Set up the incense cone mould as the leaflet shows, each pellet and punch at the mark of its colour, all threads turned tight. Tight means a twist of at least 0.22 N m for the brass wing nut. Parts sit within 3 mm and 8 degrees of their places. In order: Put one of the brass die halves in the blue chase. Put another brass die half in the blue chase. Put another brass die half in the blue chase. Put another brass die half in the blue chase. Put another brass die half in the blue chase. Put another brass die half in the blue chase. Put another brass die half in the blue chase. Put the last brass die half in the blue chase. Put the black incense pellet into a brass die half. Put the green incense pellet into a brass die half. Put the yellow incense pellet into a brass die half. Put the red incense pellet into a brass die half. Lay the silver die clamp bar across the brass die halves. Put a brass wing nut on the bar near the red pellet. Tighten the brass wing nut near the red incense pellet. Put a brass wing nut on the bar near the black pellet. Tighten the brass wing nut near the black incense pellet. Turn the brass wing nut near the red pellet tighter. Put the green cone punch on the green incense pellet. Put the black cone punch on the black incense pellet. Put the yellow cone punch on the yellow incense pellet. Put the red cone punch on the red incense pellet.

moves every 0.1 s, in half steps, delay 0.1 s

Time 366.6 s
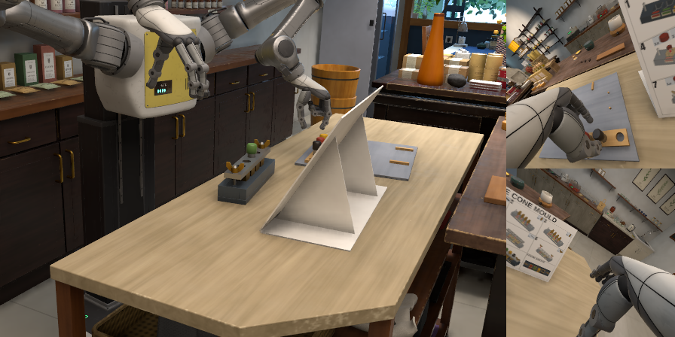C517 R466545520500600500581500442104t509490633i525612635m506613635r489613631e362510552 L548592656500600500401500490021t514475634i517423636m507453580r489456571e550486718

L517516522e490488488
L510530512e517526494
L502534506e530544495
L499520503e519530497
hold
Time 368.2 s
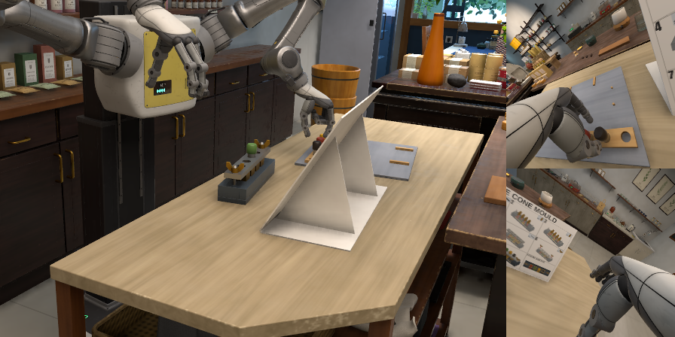C517 R466544521500600500581500442104t509490633i525612635m506613635r489613631e362510552 L552600659500600500401500488021t514475634i517423636m507453580r489456571e552489716

L501528502e525548503
L499522503e520540501
Le511522502
hold
L498500504
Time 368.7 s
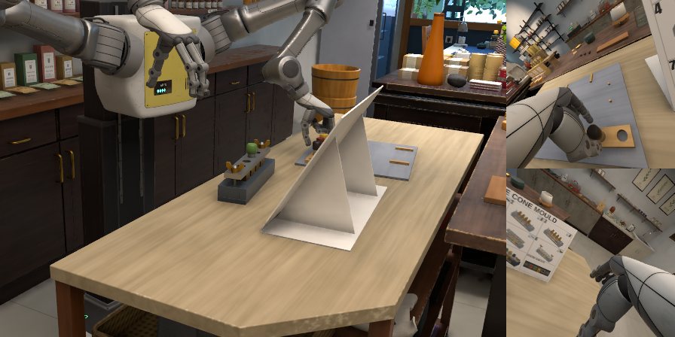C517 R467544521500600500581500442104t509490633i525612635m506613635r489613631e362510552 L553606659500600500401500488021t514475634i517423636m507453580r489456571e557499717

hold
L499500503i499502500
Lt501496501i500506500
Li500506500
Lt501496500i500507499
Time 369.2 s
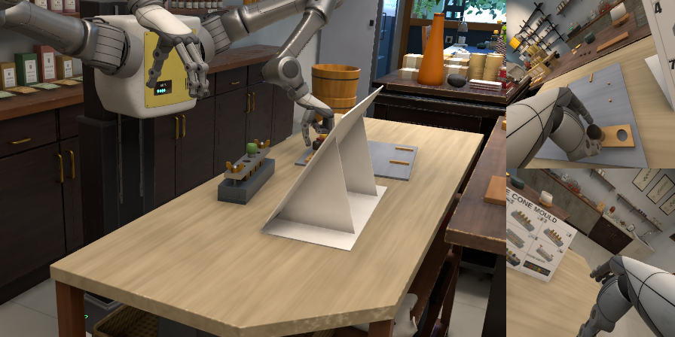C517 R467544521500600500581500442104t509490633i525612635m506613635r489613631e362510552 L553606659500600500401500488017t515473634i516426636m507453580r489456571e557499717

Lt501495500
Lt500495499i500505499
Lt501491498i501509498m500500497r500500497
Lt501487496i502514496
L499494503t501487496m500500496r500500497
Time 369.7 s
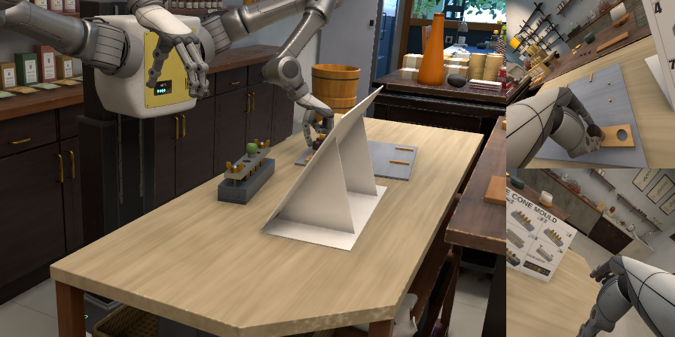C517 R467544521500600500581500442104t509490633i525612635m506613635r489613631e362510552 L553606659500600500401500488010t515469634i516431635m507453578r489456569e557499717

L499474503t501486496i502514496m500500497r500500497e503502519
L498448501t501487497m500500497r500500497e497488533
L493418493500502500500t501487497m500500497r500500497
L484398482500506500500t501486496m500500497r500499497
L467396457500512500500t501486496m500500497r500499497
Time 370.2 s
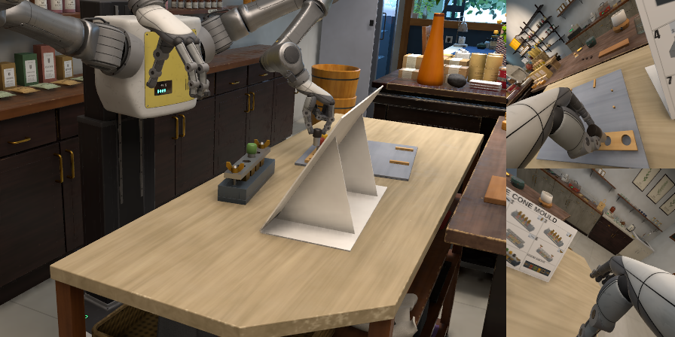C517 R467544521500600500581500442104t509490633i525612635m506613635r489613631e362510552 L552594658500600500401500489010t515469634i517432635m507453573r489456565e556495723

L451410432500514500500t501486496m500500497r500499497
L436444408500516500500t501486496m500500497e459454415
L426474398500516500500t501486496m500499497r500499498
L423492393500516500500t501486496
L423496393500518500500t501486496m500499499r500498499
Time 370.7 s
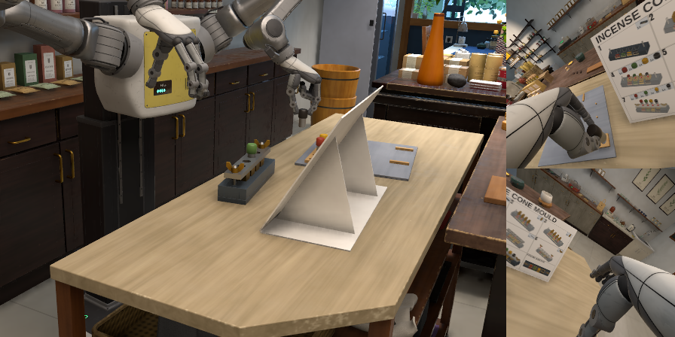C517 R466544520500600500581500442104t509490633i525612635m506613635r489613631e363510552 L537578637500600500400500502010t515469634i516432635m507452568r489455561e546482709

L422498395498518501500t501486496e456504392
L422498395498518501500t500486496e451506398
L421496394497518499500t500486496e448512402
L423498393497518499500t500486496e447520408
L423498393498516501500t500486496e442524411
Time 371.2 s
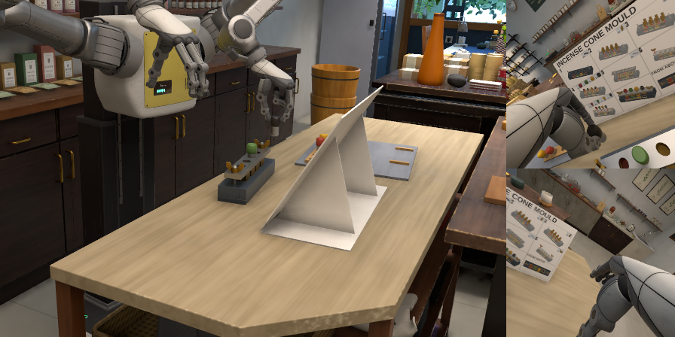C517 R466544521500600500581500442104t509490633i525612635m506613635r489613631e363510552 L517578608501600501402500518010t515469634i516432635m507452568r489453560e533483681

L424502394498514501500t500486496e440528415
L430510403496512501500t500486496e443536420
L441524417496510501500t500486496e450542427
L465538449t500486496
L486544478497504499500t500487496
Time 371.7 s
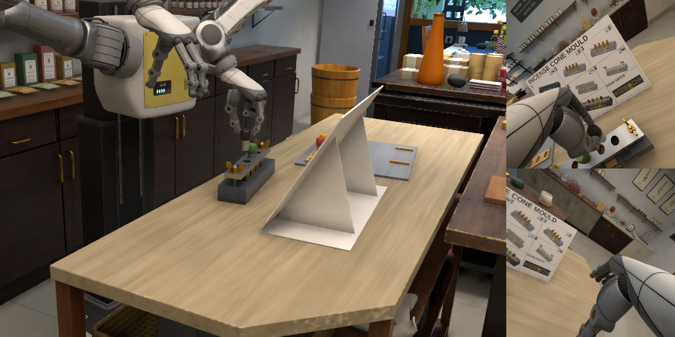C517 R466544520500600500581500442104t509490633i525612635m506613635r489613631e363510552 L499582583500600501404500528010t515469634i516432635m507452568r489453560e518490660

L499530498t500487496
Lt500486496
Lt500486497
Lt500486497
Lt500486496
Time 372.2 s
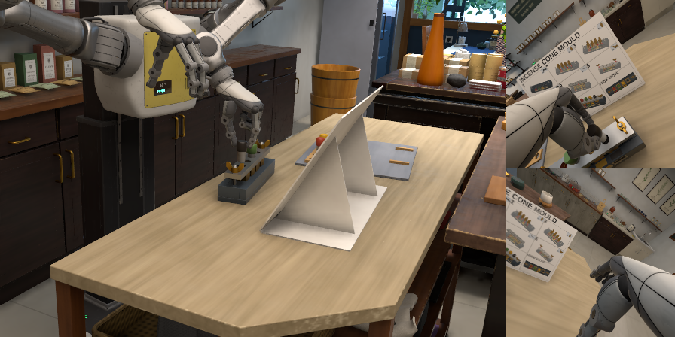C517 R467544521500600500581500442104t509490633i525612635m506613635r489613631e363510552 L498587581500600500404500529010t515469634i516432635m507452568r489453560e517495656

Lt500487496
Lt500487496i502512496
Lt500487496
Lt500487496i502513496
Lt500486496
L499502503t500486496
L498506504501500497500t500486496
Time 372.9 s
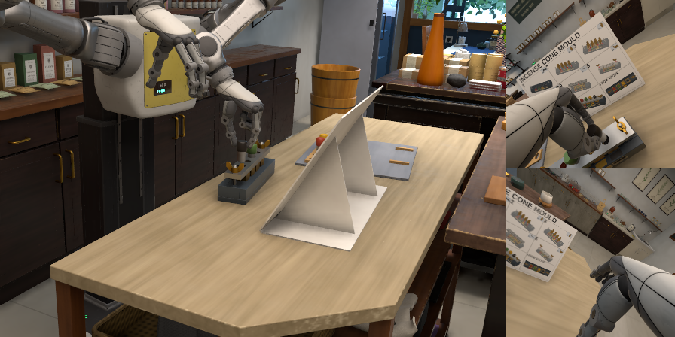C517 R467544521500600500581500442104t509490633i525612635m506613635r489613631e363510552 L498587581500600500404500529010t515469634i517432635m507452568r489453560e517495656

L498510504t500486496
L498510504t500486496
L501510504t500486496
L501510504t500486496
L499510503t500486496
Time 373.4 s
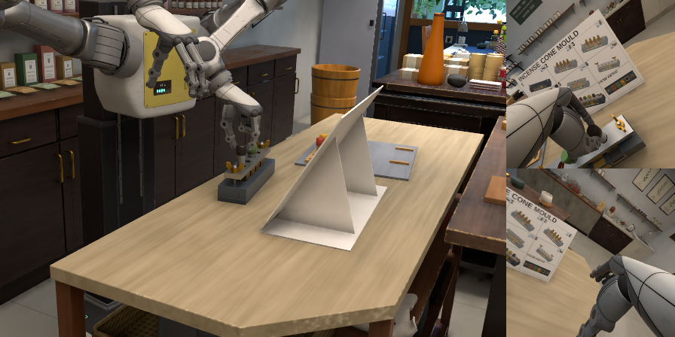C517 R466544520500600500581500442104t509490633i525612635m506613635r489613631e363510552 L498590582502600500404501529010t515469634i517432635m507452568r489453560e516496655

L498510504t500487497
L499508503t500487497
L499508503t500486496
L499508503t500486496
L499506503t500486496
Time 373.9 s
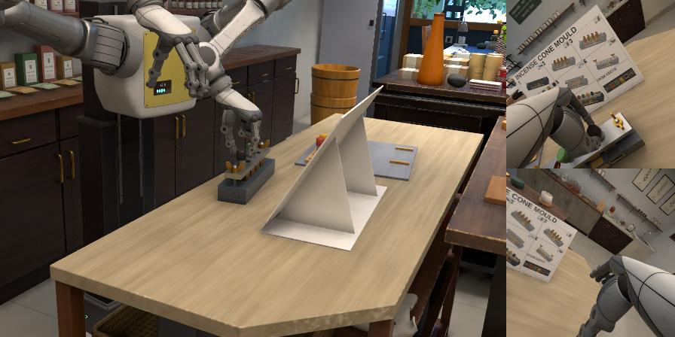C517 R467544521500600500581500442104t509490633i525612635m506613635r489613631e363510552 L498593582501600500404501529011t515469634i517432635m507452568r489453560e516498654

Lt500487496
Lt500487496
Lt500487496
Lt500490497i502510497
Lt500497499i501503499
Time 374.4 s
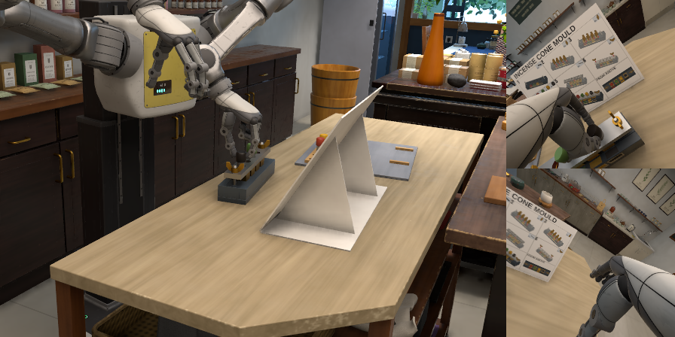C517 R467544521500600500581500442104t509490633i525612635m506613635r489613631e363510552 L498594582501600500404501529011t515469634i517432635m507452568r489453560e517499653

Lt500501500i500499500
hold
Li500499500
Lt500501500i500499500
Lt500503500i500497500
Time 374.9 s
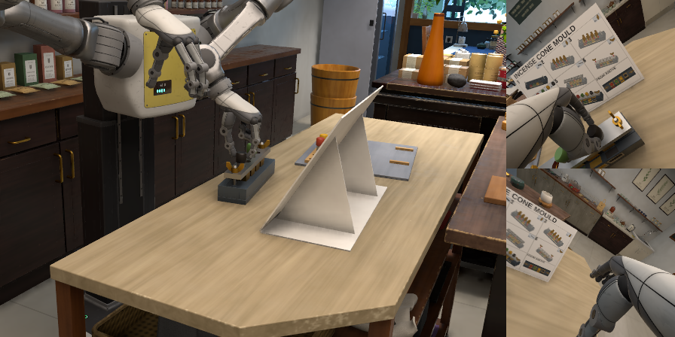C517 R467544521500600500581500442104t509490633i525612635m506613635r489613631e363510552 L498594582501600500404501529013t515471634i517430635m507452568r489453560e517499653

Lt499505500i499495500m500501504r500501503
Li499495500m500501507r500503507
Li500496500m500502508r500503507
L501494504m500500507r500502507
L507478510m500500505
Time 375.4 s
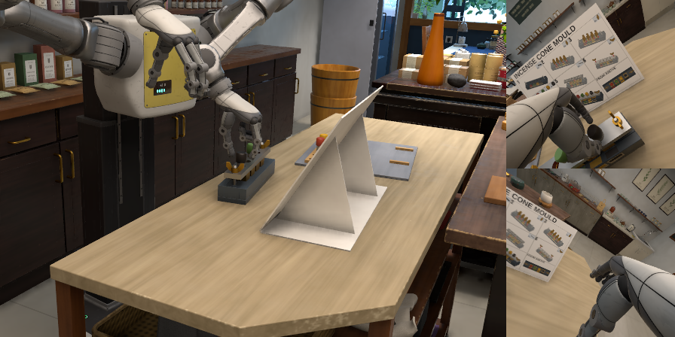C517 R467544521500600500581500442104t509490633i525612635m506613635r489613631e363510552 L498594582501600500404501529020t514475634i516423635m507454576r489456567e517499653

L519462519r500500503
L546460542500506500500e538466547
L574470566500514500500m500500501e564466573
L593484585500520500500e584476593
L599494593500524500500e591488608
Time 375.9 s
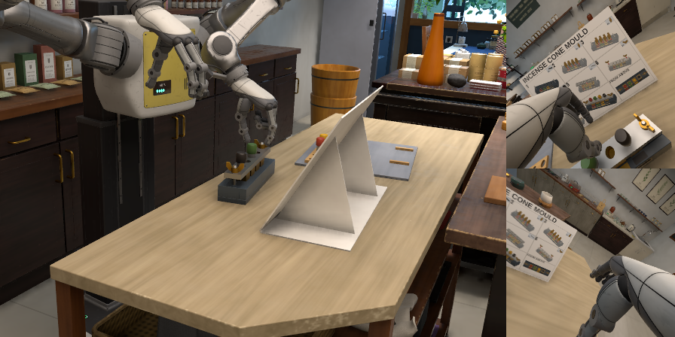C517 R466544520500600500581500442104t509490633i525612635m506613635r489613631e363510552 L509587591502600500407502535021t514476634i517423635m507453580r489456571e524492664

L597498597501526502500e588496617
L592500598501526502500e583502627
L590500601501528502500e578508638
L588498605500530500500e567512650
L585498609500530500500e553518659
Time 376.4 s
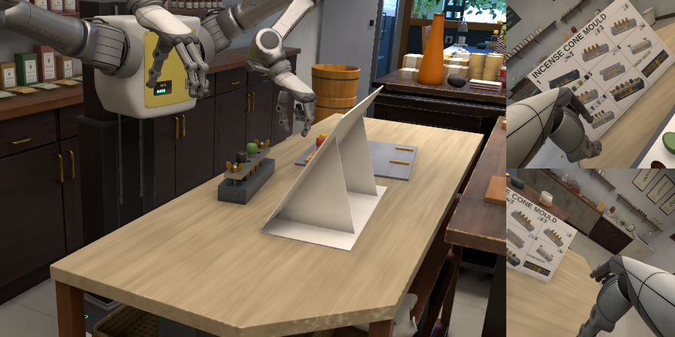C517 R466544520500600500581500442104t509490633i525612635m506613635r489613631e362510552 L534586616501600500418501557021t514476634i517423635m507453580r489456571e547490696

L581500610501530502500e539526663
L578500612501530502500e523524667
L574498614501530502500e503522665
L564498621501528502500e484520663
L553500625500528500500e470524660
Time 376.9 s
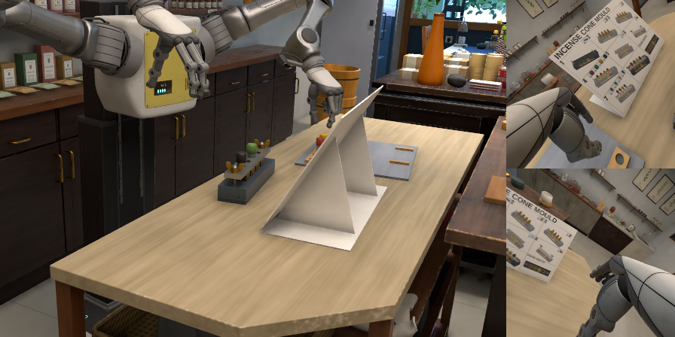C517 R467544521500600500581500442104t509490633i525612635m506613635r489613631e362510552 L554586645501600500437500578021t514476634i517423635m507453580r489456571e555496740

L534500629500526500500e459538658
L520506630501524502500e449552657
L505524621501520502500e446552630
L497544602501516502500e452532588
L496552560501510502500e478522540
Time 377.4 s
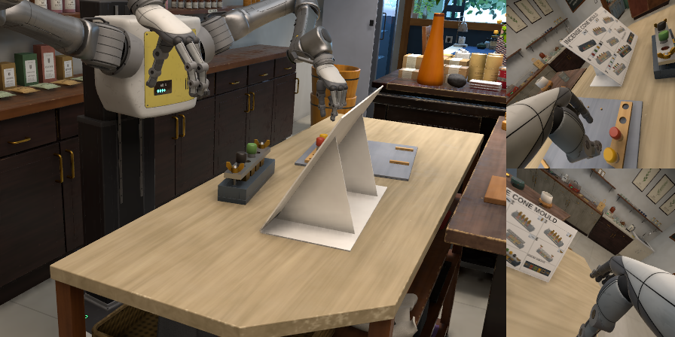C517 R467544521500600500581500442104t509490633i525612635m506613635r489613631e362510552 L560590677501600499455501589021t514476634i517423635m507453580r489456571e543506781

L498550523e504522507
L499534506
hold
hold
hold
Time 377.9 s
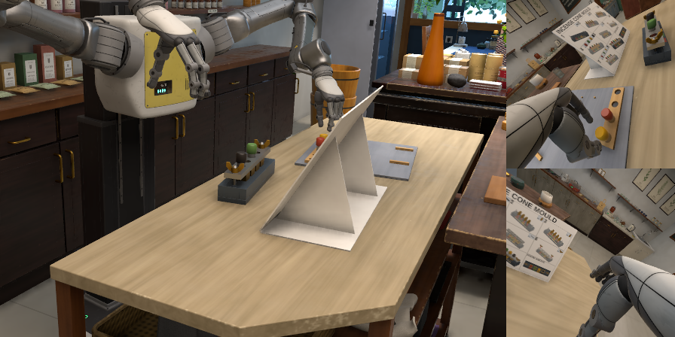C517 R467544521500600500581500442104t509490633i525612635m506613635r489613631e363510552 L560598682500600500458500591021t514476634i517423635m507453580r489456571e541511786

L498498501
hold
L499500498
hold
L498498501
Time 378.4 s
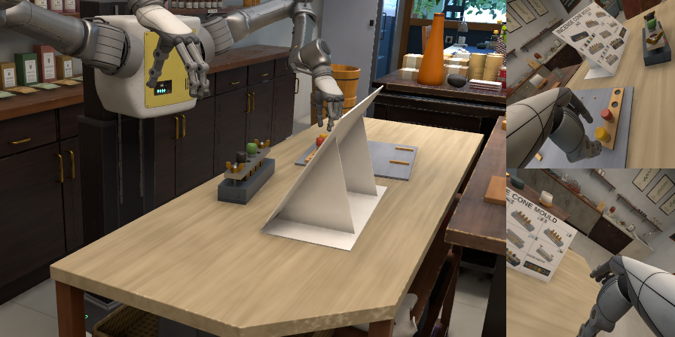C517 R467544521500600500581500442104t509490633i525612635m506613635r489613631e363510552 L560598682500600500458500591021t514476634i517423635m507453580r489456571e541511786

hold
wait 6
L499508498
L498516497
L498526497
L498530497
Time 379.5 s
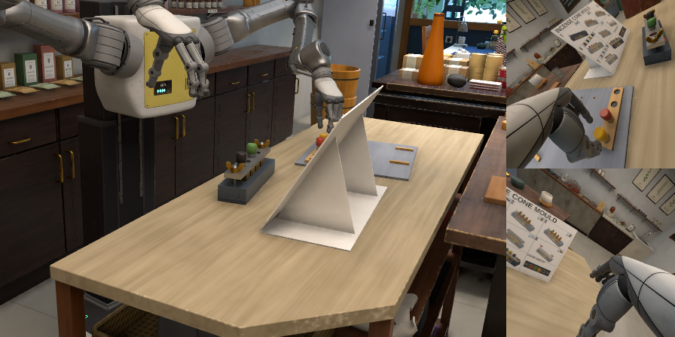C517 R467544521500600500581500442104t509490633i525612635m506613635r489613631e363510552 L560600681500600500457500590021t514476634i517423635m507453580r489456571e543511785

L497528499
L498520501
L499510503
hold
L498498501
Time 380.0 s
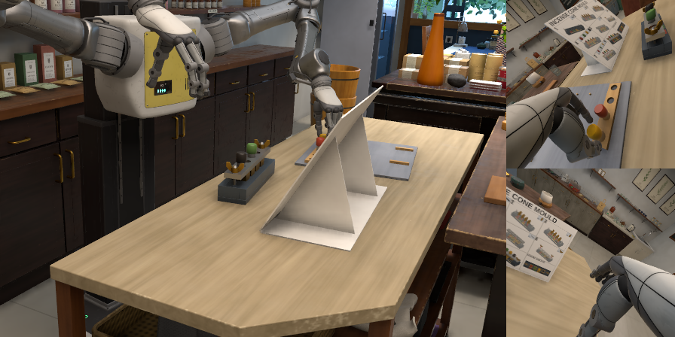C517 R467544521500600500581500442104t509490633i525612635m506613635r489613631e363510552 L560606681500600500457500591021t514476634i517423635m507453580r489456571e545514783

hold
Lt500499500
Lt501496500i500504500
hold
Lt501496500i500504500
Li499504500
Lt500497500i499504500
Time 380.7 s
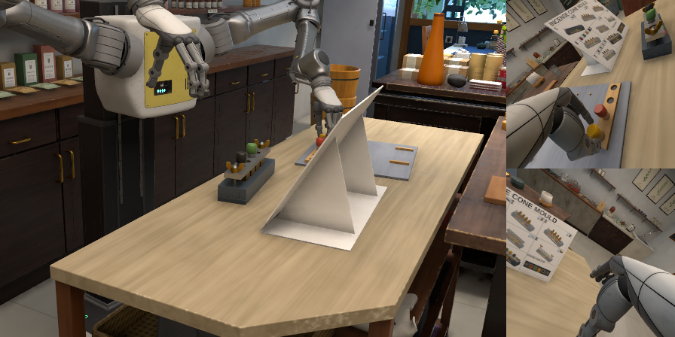C517 R467544521500600500581500442104t509490633i525612635m506613635r489613631e363510552 L560606681500600500458500591015t515472634i517427635m507453580r489456571e545514783

Li500504500
Lt500497500
Li501503499
Lt500493498i501508498m500500497r500500498
Lt501487496i502513496r500500497
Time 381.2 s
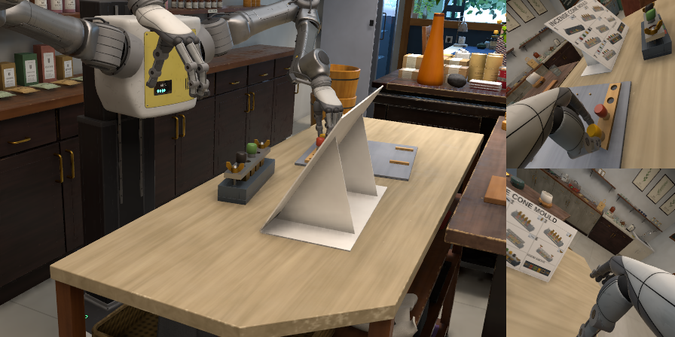C517 R467544521500600500581500442104t509490633i525612635m506613635r489613631e363510552 L560606681500600500458500591011t515470634i517430635m507453580r489456571e545514783

Lt501487496m500500496r500500497
L498494501t501487496i502513496m500500497r500500497
L500476500t501488497m500500497r500500497
L500452500t501488497m500500497r500500497
L499434496500496500500t501488497m500500497r500499497
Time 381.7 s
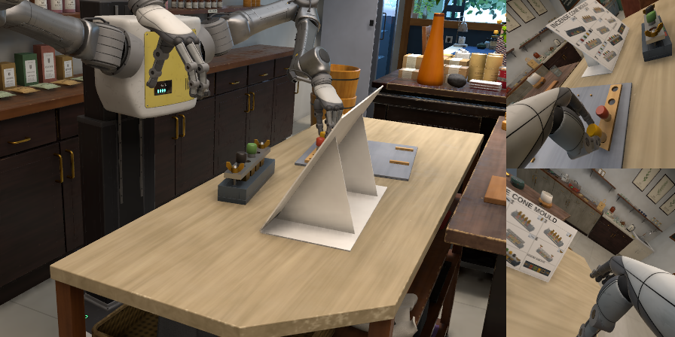C517 R467544521500600500581500442104t509490633i525612635m506613635r489613631e363510552 L560603681500600500458500591009t516468633i517431635m507453574r489456566e545514783

L500424488500492500500t501488497m500500497r500499497e486462497
L501418473502488499500t501488497m500500497r500499497e495450477
L505410449502484499500t501487497m500500497r500499497e509452456
L502416422502480499500t501487497m500499497
L493438397500476500500
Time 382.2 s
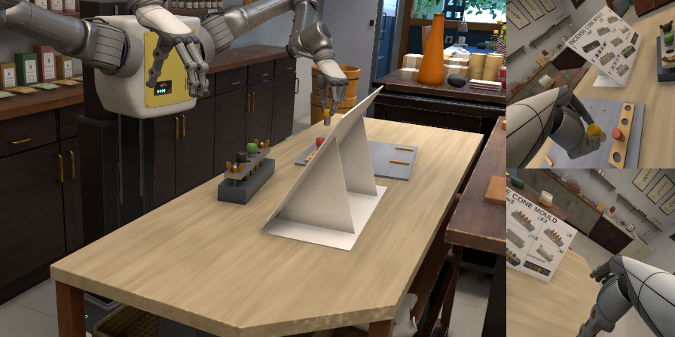C517 R467544521500600500581500442104t509490633i525612635m506613635r489613631e363511552 L561583673500600500449500586010t516468634i517431635m507453569r489455561e542504781

L481464383500474500500
L464484383499474498500e542460351
L447494386499474498500e530464344
L432496392499472498500e518468340
L423498397499472498500e502472339
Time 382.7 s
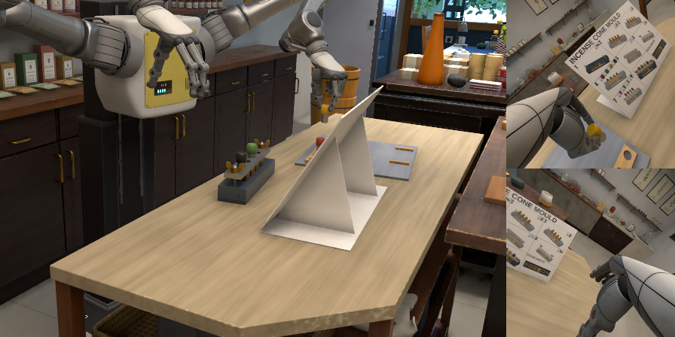C517 R467544521500600500581500442104t509490633i525612635m506613635r489613631e363510552 L553576643499600501430499571010t516468634i517431635m507452568r489454561e552492747

L420498402499472498500e485472338
L416498404499472498500e470474340
L414498408499474498500e456478345
L411498410500474500500e443482353
L407498415498474501500e433488360
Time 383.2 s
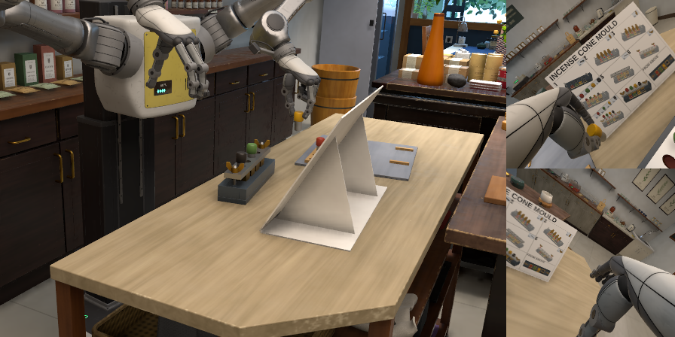C517 R467544520500600500581500442104t509490633i525612635m506613635r489613631e362510552 L532576617500600500414500552010t516468634i517431635m507452568r489454561e547485706

L404498419497476499500e425494370
L401500421499478498500e419500379
L405510428500480500500e418512389
L417528439500484500500
L439544458497488499500
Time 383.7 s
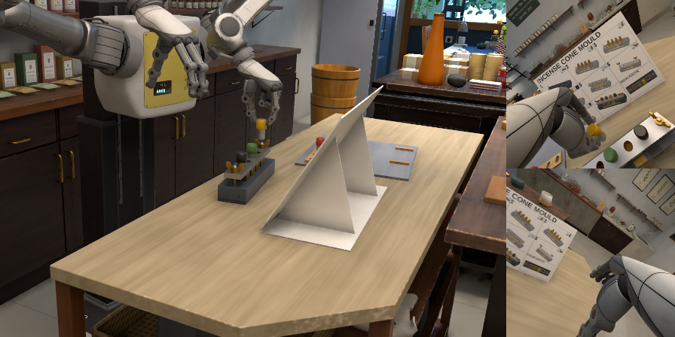C517 R466544520500600500581500442104t509490633i525612635m506613635r489613631e363510552 L507578596500600500405500533010t516468634i517431635m507452568r489454560e527483673

L468550480
L491542497
L499522503
hold
hold
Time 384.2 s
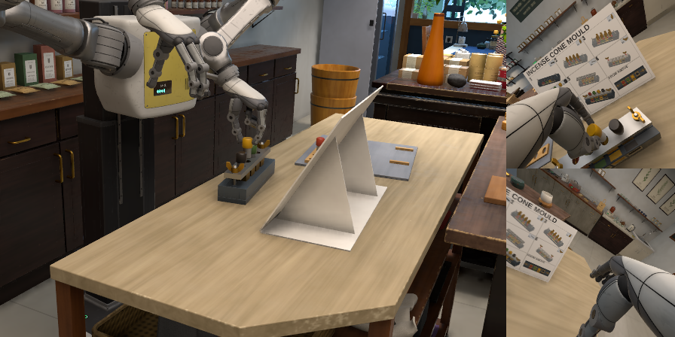C517 R467544521500600500581500442104t509490633i525612635m506613635r489613631e363510552 L501588591500600499404500529010t516468634i517431635m507452568r489454560e521491662

hold
hold
hold
L502498506
hold
hold
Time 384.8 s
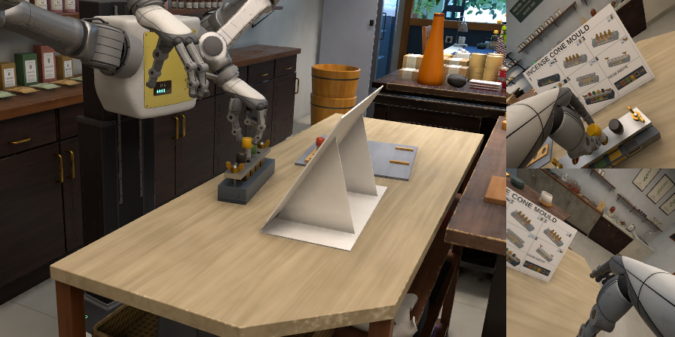C517 R467544520500600500581500442104t509490633i525612635m506613635r489613631e363510552 L501588591500600499404500529010t516468634i517431635m507452568r489454560e521491662

hold
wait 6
L498502504503500501500
L496506505
L496510505
L498510504
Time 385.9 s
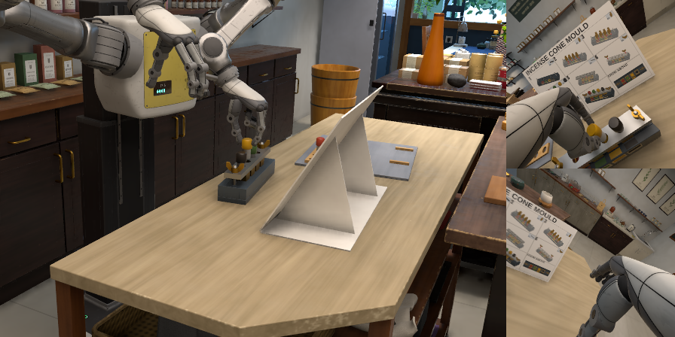C517 R467544521500600500581500442104t509490633i525612635m506613635r489613631e363510552 L501589592500600501404500529010t516468634i517431635m507452568r489454560e521491661

L499510503
L499510503
L499510503
L499510503
L499510503
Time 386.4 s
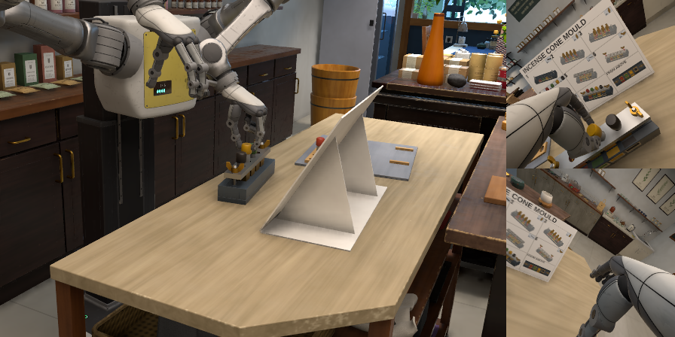C517 R467544521500600500581500442104t509490633i525612635m506613635r489613631e363510552 L501592592500600501404500529010t516468634i517431635m507452568r489454560e521493660

L501510504
L499506503
L499502503
hold
hold
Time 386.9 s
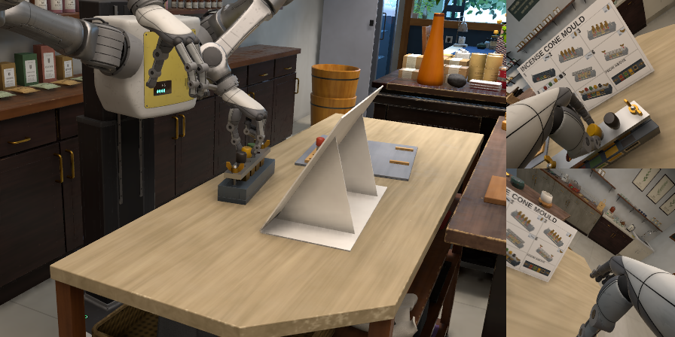C517 R467544521500600500581500442104t509490633i525612635m506613635r489613631e363510552 L501594592500600501404500529010t516468634i517431635m507452568r489454560e521495659

Li501512497m500499500r500499500
Lt501494499i500506499
Lt500501500i501500500m500501500r500501500
Li501500500m500501500r500501500
Lt500501500
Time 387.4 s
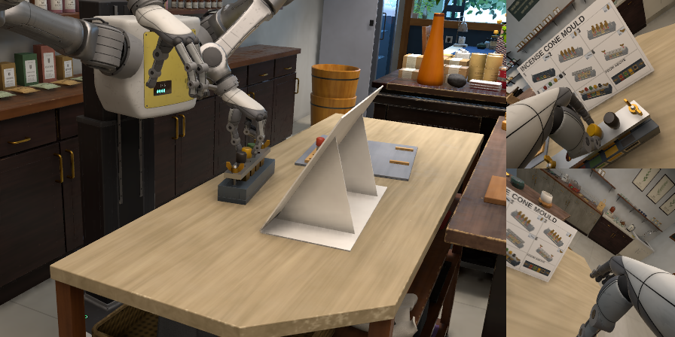C517 R467544521500600500581500442104t509490633i525612635m506613635r489613631e363510552 L501594592500600501404500529012t515469634i517430635m507452568r489455561e521495659

Li500499500
Lt500501500
Lt499505500i500495500m500500501r500500501
Li499495500m500501506r500501505
Lm499500508r500501506
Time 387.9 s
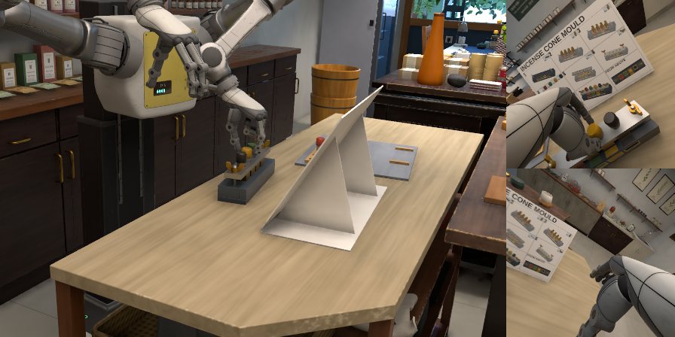C517 R467544521500600500581500442104t509490633i525612635m506613635r489613631e363510552 L501594592500600501404500529017t515473634i517426636m507453569r489455561e521495659

Lm499500507r500501506
Lt500501500i500499500m499500506r500501506
hold
L502484506e494490502
L505464508m500499502r500500501e496476512
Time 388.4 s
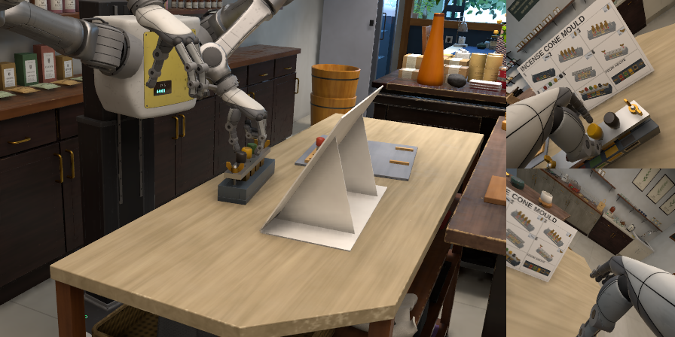C517 R467544521500600500581500442104t509490633i525612635m506613635r489613631e363510552 L501594592500600501404500529021t514475634i516423636m506454579r489457571e521495659

L524452525499506498500
L550454551500514500500
L572466575500524500500
L586484587500532500500e586486614
L587494594500536500500e587498627
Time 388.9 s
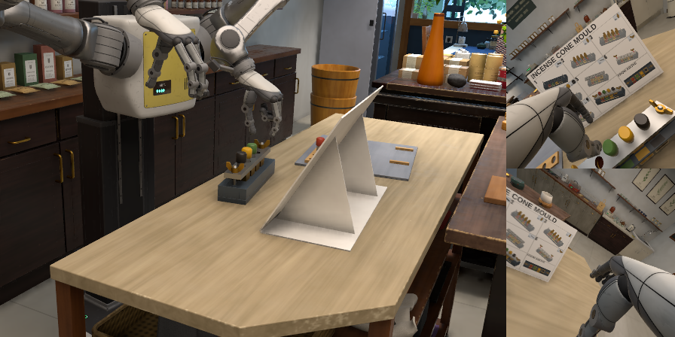C517 R467544521500600500581500442104t509490633i525612635m506613635r489613631e363510552 L512584603501600500409501541021t514475634i516423636m506453580r489457571e530487673

L587498596501540502500e587510641
L583498599501542502500e580518656
L583500601500544500500e566526667
L581500602500544500500e549530674
L579500603501542502500e529530677
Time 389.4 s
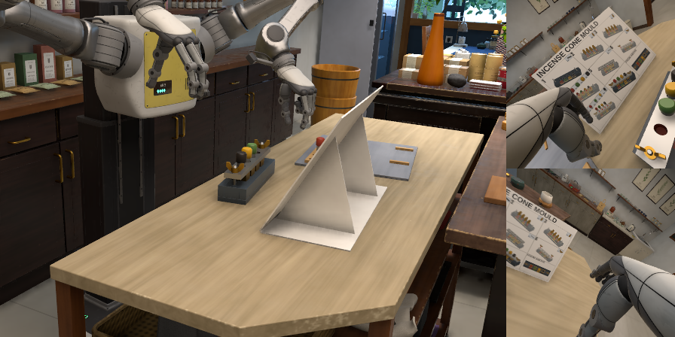C517 R467544521500600500581500442104t509490633i525612635m506613635r489613631e362510552 L534584628501600500430501572021t514475634i516423636m506453580r489457571e551489712

L576498606501542502500e507528672
L571500609498542501500e487522666
L560502614498540501500e472522654
L550506618500538500500e464538650
L537524607501532502500e468548619
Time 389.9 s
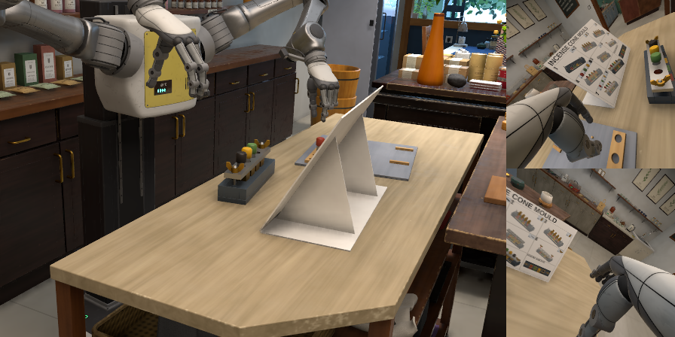C517 R467544521500600500581500442104t509490633i525612635m506613635r489613631e362510552 L552584656500600499462501592021t514475634i516423636m506453580r489457571e551496757

L523550587501526502500e480552582
L512562554503516501500e498548542
L505560526e512538507
L502540506
L498518501500500500500
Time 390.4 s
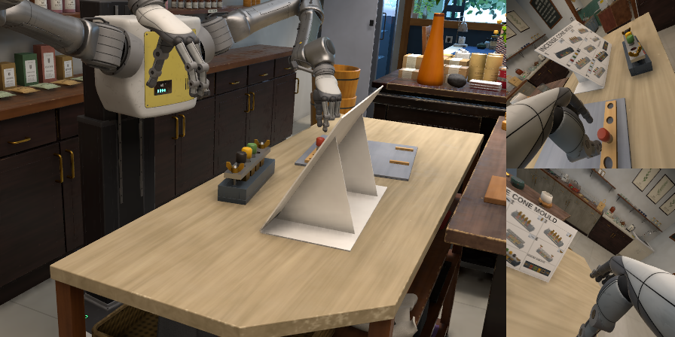C517 R467544521500600500581500442104t509490633i525612635m506613635r489613631e363510552 L557597672500600500477500597021t514475634i516423636m506453580r489457571e547508777

hold
hold
hold
hold
hold
L499498498
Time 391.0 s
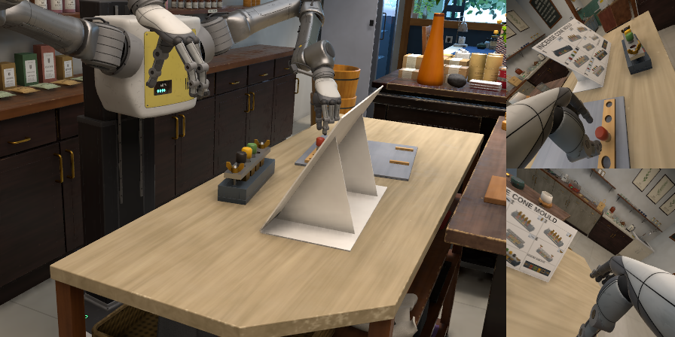C517 R467544521500600500581500442104t509490633i525612635m506613635r489613631e363510552 L557598671500600500477500597021t514475634i516423636m506453580r489457571e548510776

hold
hold
hold
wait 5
L497508499
L495518496
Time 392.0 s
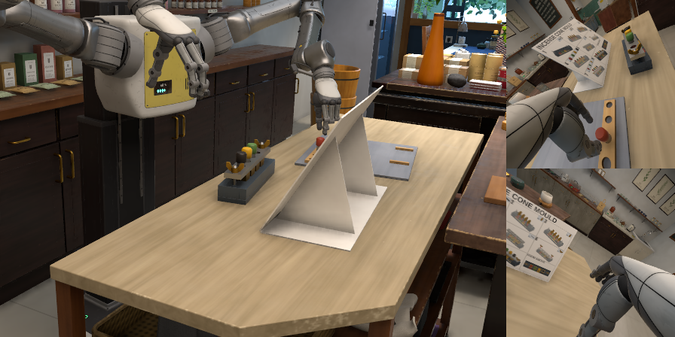C517 R467544521500600500581500442104t509490633i525612635m506613635r489613631e363510552 L557598671500600500477500597021t514475634i516423636m506453580r489457571e548510776

L495528496
L497530499
L498526501
L498520501
L498510501
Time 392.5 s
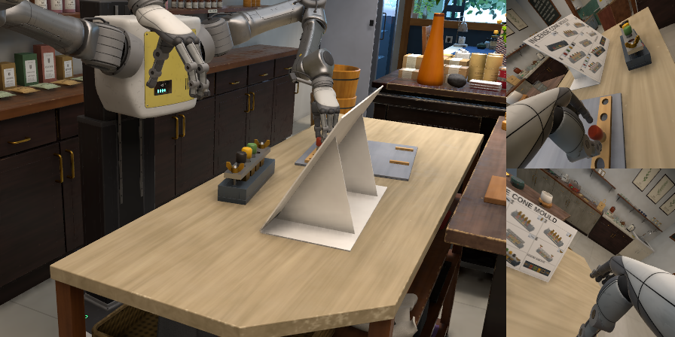C517 R467544521500600500581500442104t509490633i525612635m506613635r489613631e363510552 L556605670500600500477500597021t514475634i516423636m506453580r489457571e551514774

hold
L499498503
hold
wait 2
Lt501497500i500504500
Lt501495500i500506500
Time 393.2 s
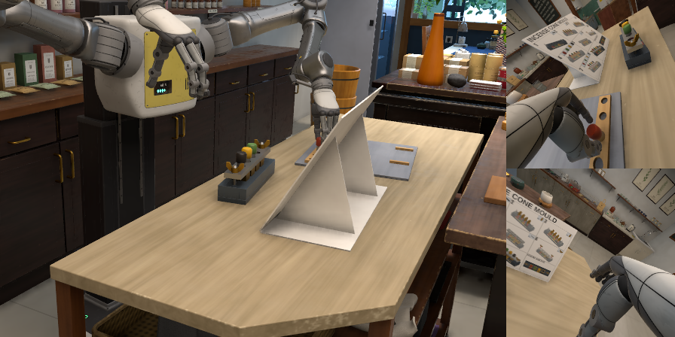C517 R467544521500600500581500442104t509490633i525612635m506613635r489613631e363510552 L556606670500600500477500597021t514475634i516423636m506453580r489457571e551515774

hold
Lt501496500i500506500
Lt501497500
Lt500499500i500503499
Lt500494499i500507498m500500499r500500499
